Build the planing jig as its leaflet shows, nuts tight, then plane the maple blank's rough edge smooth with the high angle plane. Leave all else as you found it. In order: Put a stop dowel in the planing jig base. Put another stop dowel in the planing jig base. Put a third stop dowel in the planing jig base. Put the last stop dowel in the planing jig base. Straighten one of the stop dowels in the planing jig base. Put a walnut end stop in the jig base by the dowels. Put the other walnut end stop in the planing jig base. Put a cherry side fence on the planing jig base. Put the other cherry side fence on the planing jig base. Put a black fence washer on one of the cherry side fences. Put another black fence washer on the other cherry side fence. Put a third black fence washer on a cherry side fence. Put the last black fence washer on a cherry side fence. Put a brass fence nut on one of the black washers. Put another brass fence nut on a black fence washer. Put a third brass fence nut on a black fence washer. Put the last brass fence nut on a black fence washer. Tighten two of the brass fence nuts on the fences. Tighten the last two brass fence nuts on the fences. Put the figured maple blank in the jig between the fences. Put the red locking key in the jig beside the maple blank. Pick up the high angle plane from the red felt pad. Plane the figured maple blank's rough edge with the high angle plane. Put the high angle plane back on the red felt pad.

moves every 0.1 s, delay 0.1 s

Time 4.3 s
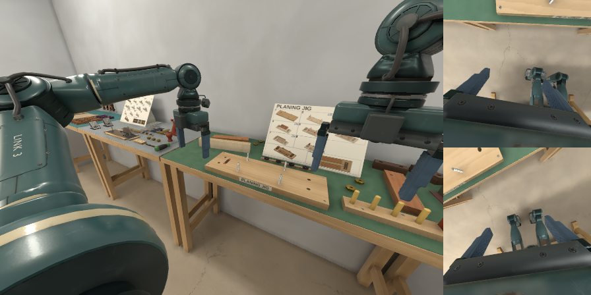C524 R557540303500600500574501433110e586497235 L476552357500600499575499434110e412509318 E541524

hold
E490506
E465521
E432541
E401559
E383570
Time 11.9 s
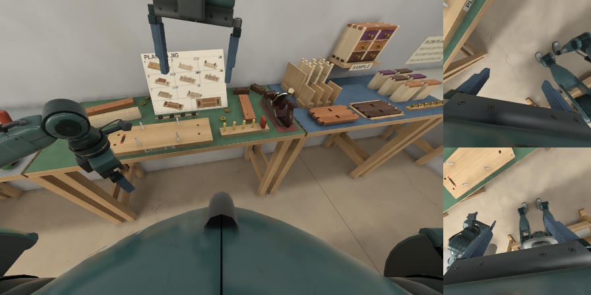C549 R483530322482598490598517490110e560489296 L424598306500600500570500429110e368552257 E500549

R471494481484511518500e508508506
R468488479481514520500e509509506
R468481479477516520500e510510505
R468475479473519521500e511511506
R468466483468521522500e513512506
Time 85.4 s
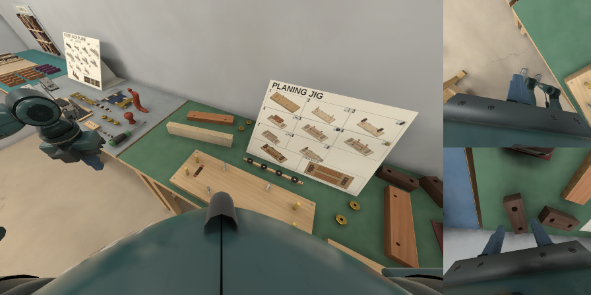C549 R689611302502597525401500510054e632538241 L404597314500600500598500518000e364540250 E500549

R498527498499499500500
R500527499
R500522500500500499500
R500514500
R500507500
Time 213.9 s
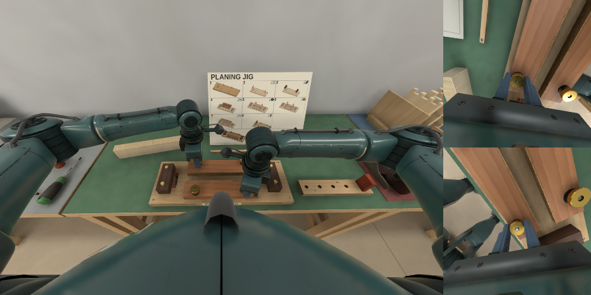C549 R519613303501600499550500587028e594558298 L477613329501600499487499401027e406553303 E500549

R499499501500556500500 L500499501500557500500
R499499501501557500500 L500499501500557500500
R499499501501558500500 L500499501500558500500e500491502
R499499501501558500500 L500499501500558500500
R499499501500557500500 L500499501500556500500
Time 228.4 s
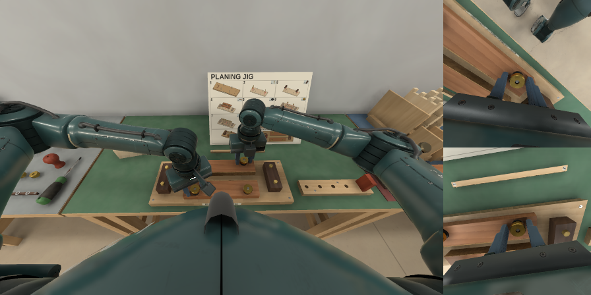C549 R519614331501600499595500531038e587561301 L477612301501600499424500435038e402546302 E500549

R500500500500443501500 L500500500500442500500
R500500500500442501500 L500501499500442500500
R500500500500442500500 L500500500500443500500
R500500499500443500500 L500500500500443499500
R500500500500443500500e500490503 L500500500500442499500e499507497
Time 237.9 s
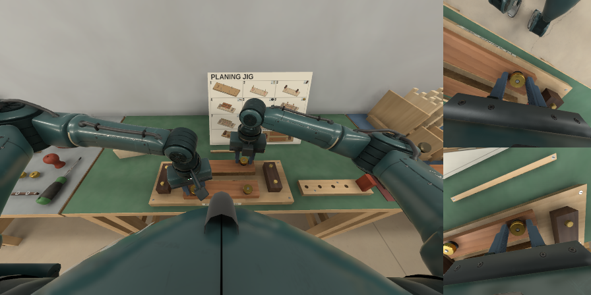C549 R519614331500600499599500511038e587562301 L477612301502600499412501452038e402546302 E500549

R501500499500443500500 L500501499500444500500
R500500500500443501500 L500500500500443500500
R500500500500443500500 L500500500500442500500
R500500500500443500500 L500500500500443500500
R500500500500443500500e501490503 L500500500500443499500e499508497
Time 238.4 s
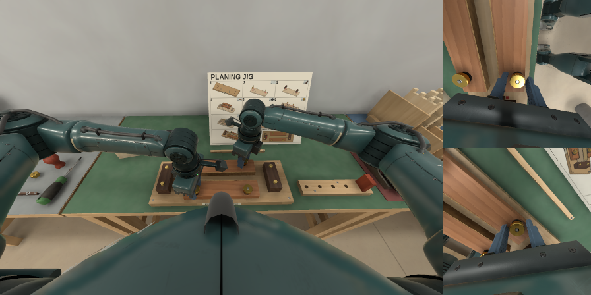C549 R519614331501600499539501592038e588558302 L477613301501600499499499400038e402550301 E500549

R500500500500442501500 L500500500500442499500
R500500500500442501500 L500500500500442500500
R500500500500443500500 L500500500500443500500e500508498
R500500500500444500500 L500500500500444500500
R500500500500443500500 L500500500500444500500
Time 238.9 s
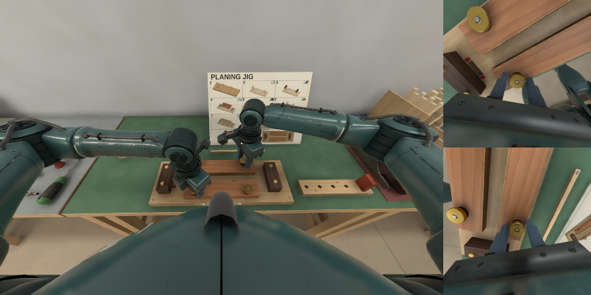C549 R519614331501600499437501578038e588554303 L477612301501600499588498452038e401555299 E500549

R500500500500443501500e500491502 L500500500500443500500
R500500499500444501500 L500500499500443499500
R500500500500443501500 L500500500500442499500e499509496
R500500500500443500500 L500501500500443500500
R500500500500443500500 L500500500500443500500
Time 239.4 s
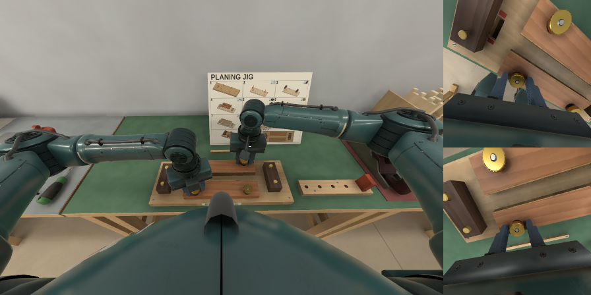C549 R519614331501600499401501483038e588550304 L477613301501600499585499553038e402561297 E500549

R500500500500442501500 L500500499500443500500
R500500500500451501462 L500500500500452500462e501508497
R500500500500491500500 L500500500500491500500
R500500500500533500500e500500500 L500500500500532500500
R500500500500553500500 L500500500500553500500
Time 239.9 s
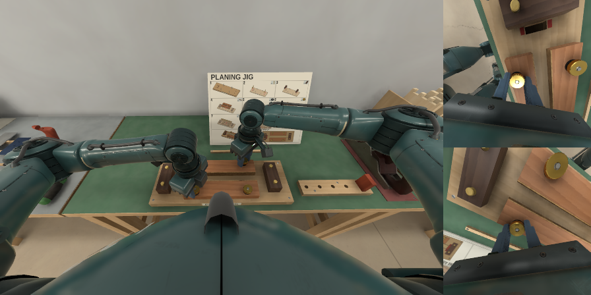C549 R519614331500600499415500447029e588549304 L477613301501600499558500581029e402563297 E500549

R500500500500557499500 L500500500500557500500
R500500500500557499500 L500500500500557500500e499486505
R499500500500557499500 L500500500500558500500
R499500500500557499500 L500500500500558500500
R500500500499557499500e500504499 L500500500500557500500
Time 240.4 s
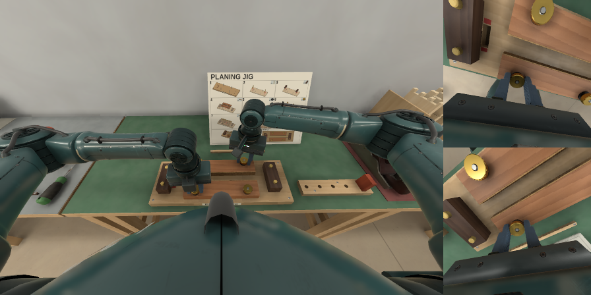C549 R519614331500600499413501549029e588553303 L477613301502600499599498487029e401557299 E500549

R499499500499557499500 L500500500500557500500
R499499500499557499500 L500500500500557500500
R499499500499557499500 L500500500500557500500
R499499500499558499500 L500500500501558500500e501489503
R499499500499558500500 L500500500501557500500
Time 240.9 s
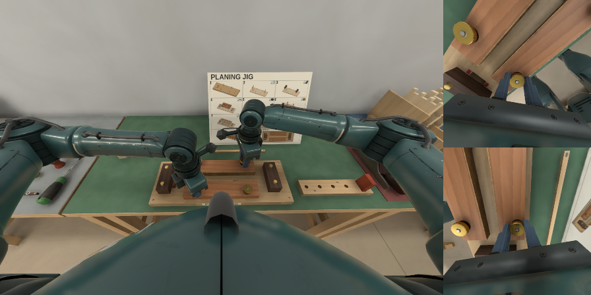C549 R519614331501600499501501600029e588556302 L477613301502600499536498407029e401552300 E500549

R499499500500557500500 L500499500500557501500
R499499500500556500500e499505499 L500499500501557501500
R499499500500557500500 L500499500501557500500
R499499500500557500500 L500499500500557500500
R499499500500558500500 L500499500500558500500e501487503
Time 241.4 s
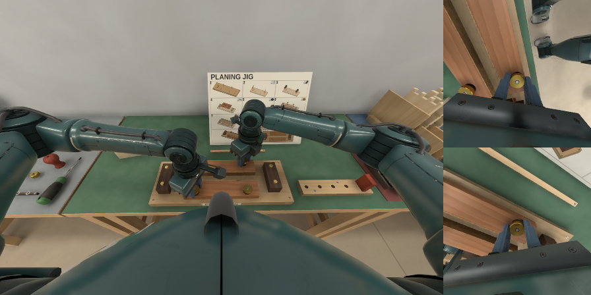C549 R519614331500600499588500547029e588560301 L477613301501600499436500423029e402547301 E500549

R499499501500557499500 L500499500500557500500
R499499501499557499500 L500499500500557500500
R499499501500557500500e498507498 L500499500500557500500
R499499501500553500500 L500499500500553500500
R500499501500533500500 L500499500500533500500
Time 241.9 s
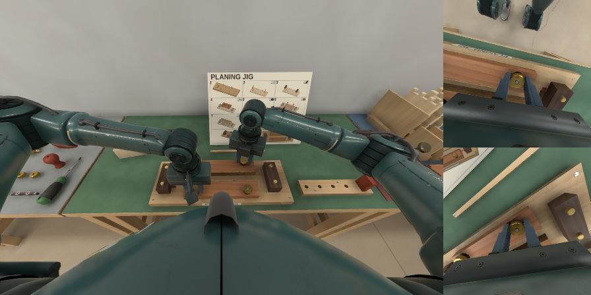C549 R519614331500600498585499447028e587565300 L477613301501600499401502517029e403542303 E500549

R500498501500513499500 L500499500500513500500
hold
hold
R499499501500475500510 L500499500500476500510
R499499501500452500500 L500499500500452500509
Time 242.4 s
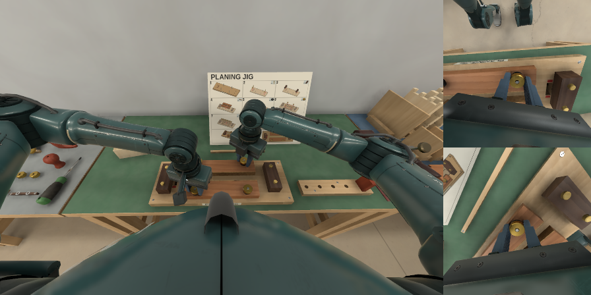C549 R519614331500600499586499450031e586565300 L477613301501600499401502514029e403543302 E500549

R500499500500444500500e503487504 L500499500500444500500
R501500499500442500500 L500499500500442500500
R501500500500443500500 L500499500500442500500e499504499
R500500500500443500500 L500499500500443500500
R500500500500443501500 L500500500500444500500
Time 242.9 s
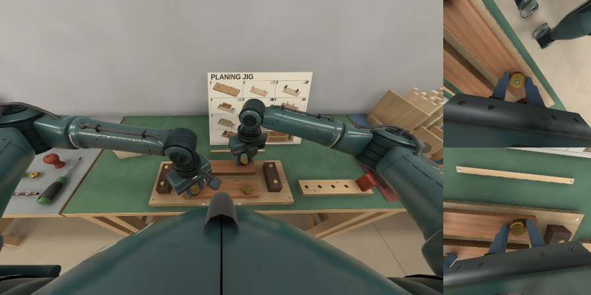C549 R519614331501600499586500550038e587560301 L477612301501600499439500421038e402546302 E500549

R500500500500442501500 L500501500500442500500
R500500499500443500500e501490503 L499500500500442500500
R500500499500442500500 L500500500500442500500
R500500500500443500500 L500500500500443500500
R500500500500443500500 L500501500500443500500e499507498
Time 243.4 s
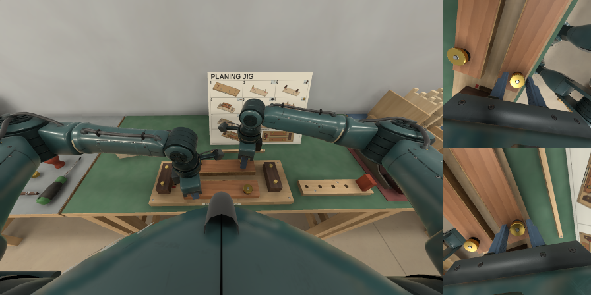C549 R519613331501600499496501600038e588555302 L477612301501600499542498409038e402552300 E500549

R500500500500444501500 L500500500500444500500
R500500500500443501500 L500500499500444500500
R500500500500443500500e500491502 L500500500501443500500
R500500500500443500500 L500500500501442500500
R500500500500443501500 L500500500500443499500
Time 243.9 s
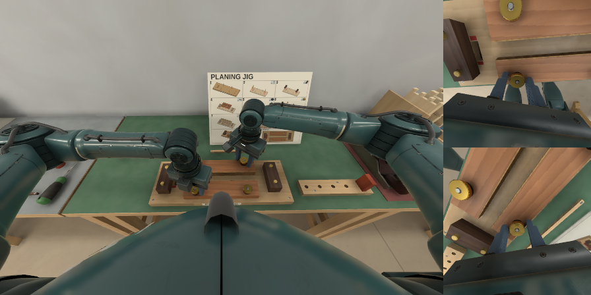C549 R519614331501600499411501545038e588552303 L477613301501600499600499492038e402557299 E500549

R500500500500442501500 L500500500500443499500e499510496
R500500500500444500500 L500500500500444500500
R500500500500443500500 L500500499500443500500
R500500500500442501500e500492501 L500500500500442500500e502510497
R500500500500451501462 L500500500500450500462
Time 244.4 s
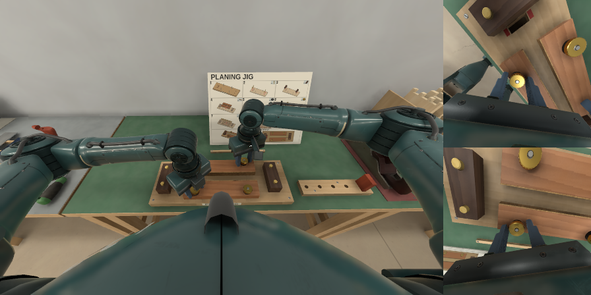C549 R519614331501600499418500443038e588549304 L477613301501600499555500584038e402563297 E500549

R500500500500490500500 L500500500500490500500
R500500500500533500500 L500501500500533500500
R500500499500554500500 L500500500500554500500
R500499499500557500500 L500500500500557500500e499486505
R500499499500558499500 L500500500500558500500
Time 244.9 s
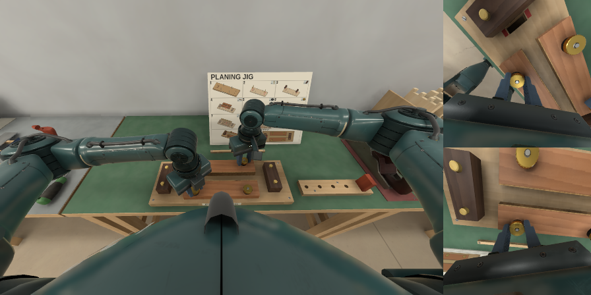C549 R519614331500600499401500486029e588550303 L477613301501600499587500550027e402560298 E500549

R499499499500557499500e499503500 L500500500500557500500
R499499499499557499500 L500500500500558500500
R499499499499558499500 L500500500500558500500
R499499500499557499500 L500500500500557500500
R499499500500558499500 L500500500500557500500e502487504
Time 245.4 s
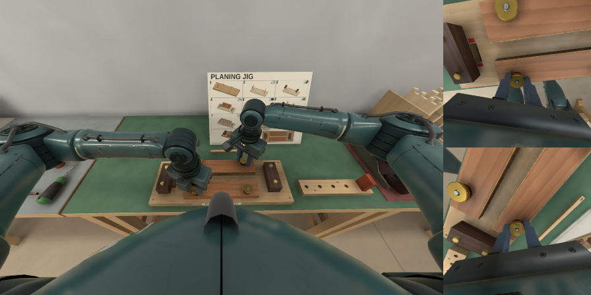C549 R519614331500600499441501581029e588554303 L477612301502600499585498447027e401555299 E500549

R499499500500557499500 L500500500500556500500
R499499500499557499500e499505499 L500499500500557500500
R499499500499557500500 L500499500500557501500
R499499500499557500500 L500499500500557501500
R499499500499556500500 L500499500500557500500
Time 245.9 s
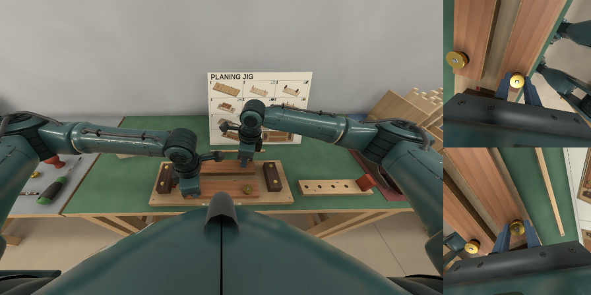C549 R519614331501600499542500591029e588557302 L477613301501600499495499400027e402550301 E500549

R499499500499557500500e498505499 L500499500500558500500
R499499500500557500500 L500499500500557500500
R499499501500557500500 L500499500500557500500
R499499501500558500500 L500499501501557500500e503488503
R499498501500557500500 L500499501501557500500
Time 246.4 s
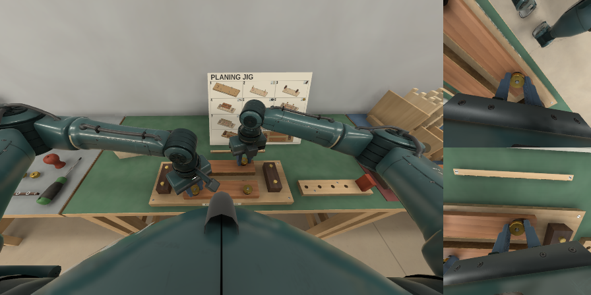C549 R519614331500600499600500506029e587562301 L477613301502600499410501457027e402545302 E500549

R499498501500557499500 L500499501501557500500
R499498501500553499500e498506498 L500499501501553500500
R500498501500534500500 L500499501501534500500
R500498501500513500500
L500499501501502500500
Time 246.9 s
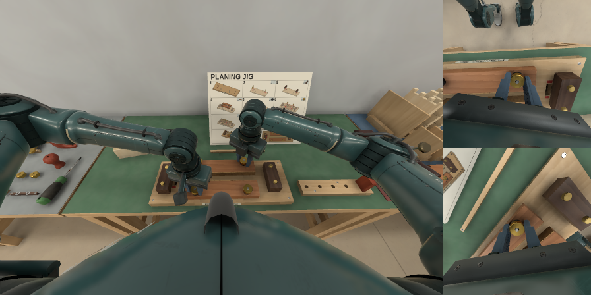C549 R519614331500600499579499438029e587565299 L477613301502600499404502527027e403542303 E500549

hold
R500498501500495500510 L500499501501496500511
R500498501500476500509 L500499501500476500500
R500498501500455500500 L500499501500455500500
R500501500500445500500 L500500499500445500500
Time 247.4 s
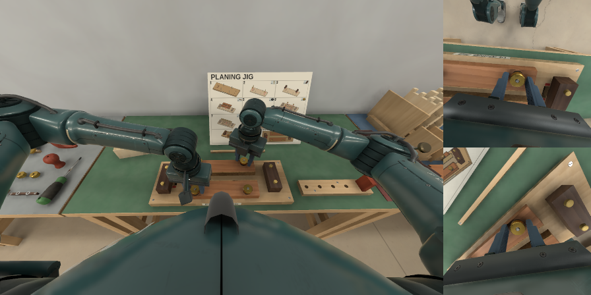C549 R519614331500600499595499468038e587564300 L477612301502600499400502494038e402543302 E500549

R500501499500443500500e503489503 L500500499500443500500
R500500499500442500500 L500500500500442500500
R501500500500442500500 L499501500500442500500e499507498
R500501500500442501500 L499501500500442500500
R500500500500443501500 L500500499500443500500
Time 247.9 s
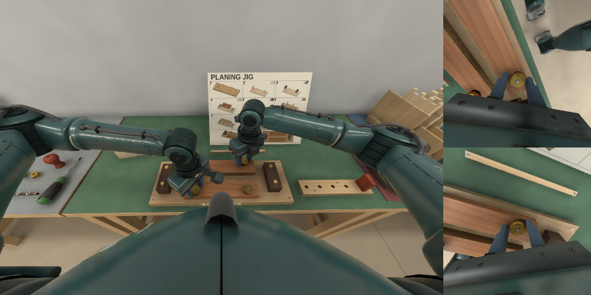C549 R519614331500600499573500568038e588559301 L477613301502600499458500409038e402548301 E500549

R500500499500442500500 L500500500500442500500e500506499
R500499500500442500500 L500500500500442500500
R500500500500442500500e500490503 L500500500500442500500
R500500500500443501500 L500500500500443500500
R500500500500444501500 L500500500500444499500
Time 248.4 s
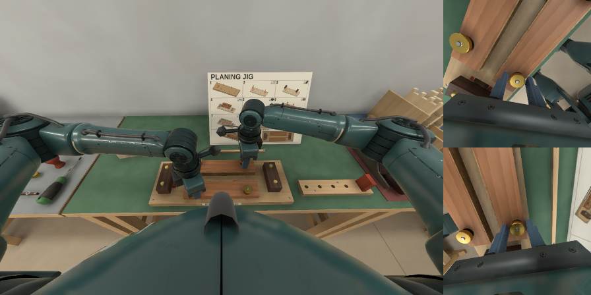C549 R519614331501600499475501597038e588554303 L477613301501600499560498420038e402552300 E500549

R500500500500443500500 L500500500500443500500
R500500500500443500500 L500500500500443500500
R500500500500443501500e500491502 L500500499500443500500e499510497
R500500500500444501500 L500500499500444500500
R500499500500443501500 L500500500500443500500
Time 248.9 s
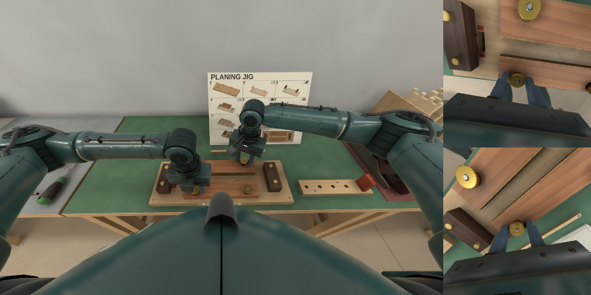C549 R519614331500600499403501525038e588551304 L477612301501600499599499513038e402558298 E500549

R500500499500442500500 L500500500500442499500e500509496
R500500500500443501500 L500500500501443500500
R500500500500443501500 L500500500500443500500
R500500500500451500462 L501500500500451500462
R500500500500491500500e500496501 L500500500500491500500e500500500
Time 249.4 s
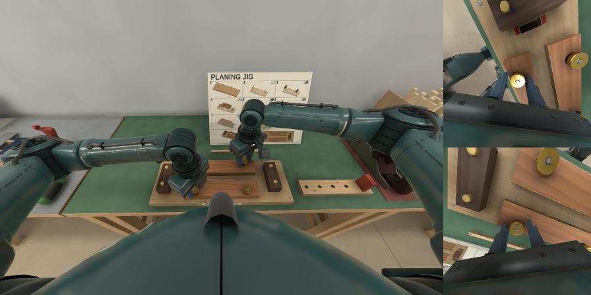C549 R519614331501600499429500430034e588549304 L477613301501600499540501592037e402564296 E500549

R500500500500533500500 L500500500500533500500
R500500499500553500500 L500500500500553500500
R500500500500558499500 L500500500500558500500
R500500500500557499500 L500500500500557500500e500486505
R499500500500558499500 L500500500500557500500
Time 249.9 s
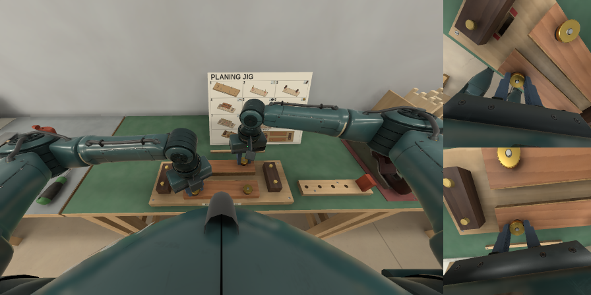C549 R519614331501600499400501508028e588551303 L477613301501600499596499530028e402559298 E500549

R499500500500557499500 L500500500500556500500
R499500500500557499500e500504499 L500500500500557500500
R499500500500558499500 L500499500500558500500
R499500500500558499500 L500499500500558500500
R499500500500557500500 L500499500500558500500
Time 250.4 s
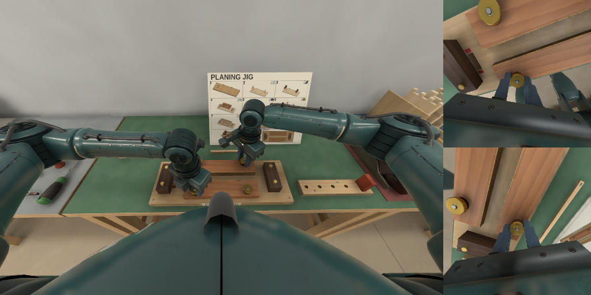C549 R519614331501600499460501591028e588554303 L477613301502600499572498431028e401554300 E500549

R500500500500557500500e500505499 L500499500500557500500e501489503
R500500500500557500500 L500499500500557501500
R500499500500557499500 L500499500501557501500
R500499500500557499500 L500499500500558500500
R500499500500558499500 L500499500500558500500e501488503
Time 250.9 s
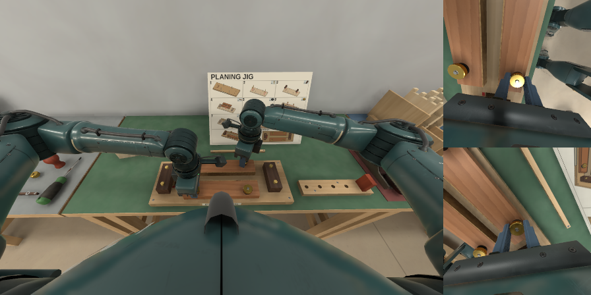C549 R519614331501600499560501580027e588558302 L477613301501600499474499404028e402549301 E500549

R500499500500558500500 L500499500500557500500
R500499500500560500500e499506498 L500499500500558500500
R500499500500560500500 L500499500500558500500
R499500500500556500500 L500499500500554500500
R499500500500536500500 L500499500501534500500
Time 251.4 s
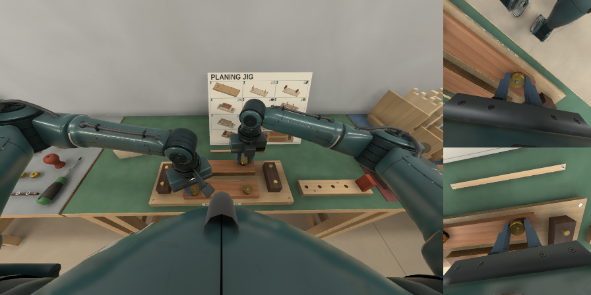C549 R519614331501600499599499489028e587562300 L477613301501600498404501473029e402544302 E500549

R499500500500514500500 L500499500501514500500
L500499500500504500500
hold
hold
L500499500500520500500
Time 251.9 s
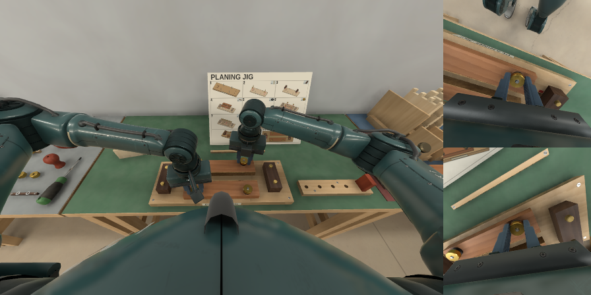C549 R519614331501600499598499478027e587563300 L477613301501600499401501484029e402544302 E500549

L500499500500537500500
L500499500500527500500
L500499500500510500500
hold
L500500500500500500500
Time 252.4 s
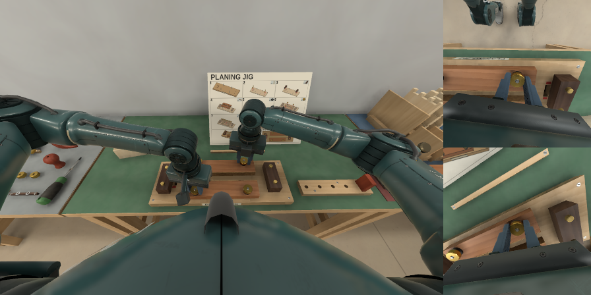C549 R519614331501600499597499478027e587563300 L477613301501600499402502520027e403543303 E500549

hold
R499500499499501500517 L500500500500500500517
hold
R500500500500501500500
hold
hold
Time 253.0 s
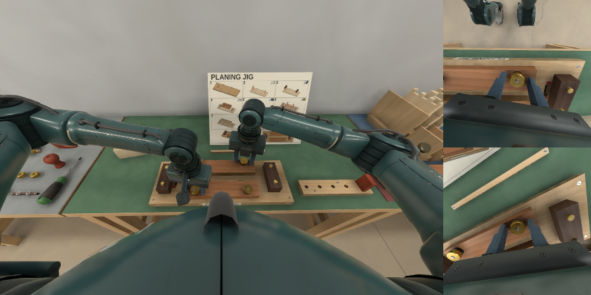C549 R519614331501600499597499477044e587563300 L477613301501600499402502520044e403543303 E500549

hold
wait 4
R501487500 L499486500500499500500
R503475499 L497473503500496500500
R515474495 L488475516500484500500e489482494
R529480492 L479484529500471500500
